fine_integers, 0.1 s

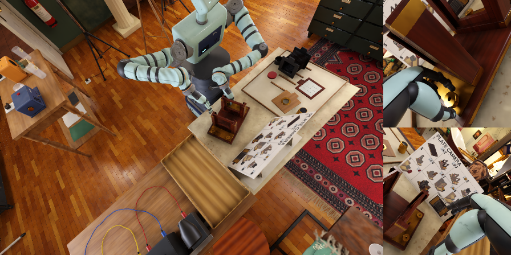R 459 -342 291, 0 0 -100, 98 17 0, 81, tips 13 -10 103, 18 89 104, 3 90 105. L 423 -125 40, 0 1 -100, -100 2 0, 11, tips 2 -24 104, 23 -59 106, 6 -37 59. Base. Camera 867 -564 1037, -43 12 -89, 63 75 -20
45867,-34176,29133,20184,24053,-21,8060,1261,-1036,10329,1781,8899,10427,340,8963,10528,42293,-12478,3973,-22029,22386,103,1078,223,-2438,10437,2276,-5886,10559,561,-3665,5897,0,0,0

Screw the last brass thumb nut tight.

45858,-34170,29141,20181,24047,-29,8060,1258,-1031,10331,1785,8896,10429,337,8961,10529,42276,-12496,3983,-22021,22387,93,1532,1523,-2138,10437,1176,-6086,10559,559,-3665,5909,3,14,0
